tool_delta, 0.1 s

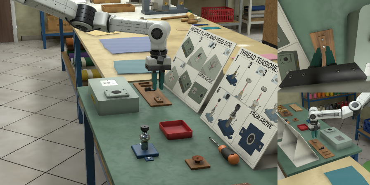R 73 571 1795, -1 100 0, -97 -1 -23, 17. Camera 638, 0 32 95, 100 1 0

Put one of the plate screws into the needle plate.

R499499508501500500500
